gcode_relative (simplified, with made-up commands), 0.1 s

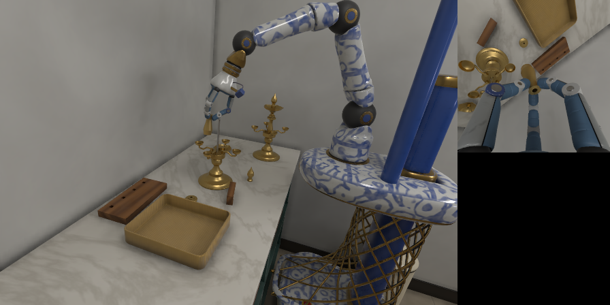R 544 257 332, 33 19 -92, 84 39 38, 16, tips 0 -15 146, 14 8 145, -15 8 146. Base. Camera 203 1038 555, 30 -87 -39, -93 -35 7

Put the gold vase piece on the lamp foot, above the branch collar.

G91 G1 X7.9 Y-23.8 Z8.8 A-0.3 B0.2 C-2.5 S1.0
